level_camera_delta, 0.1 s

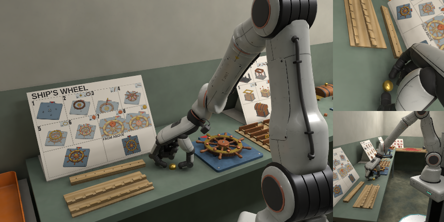R 17 603 927, 3 100 1, -98 3 18, 21, tips 24 37 154, 24 96 156, 9 62 106, -14 57 94, -30 56 84. Base. Camera 603, 0 38 92, 100 1 0

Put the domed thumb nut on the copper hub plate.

R500501500500500500493t501505500i501495500m500500500r500500500l500500500 B500500500
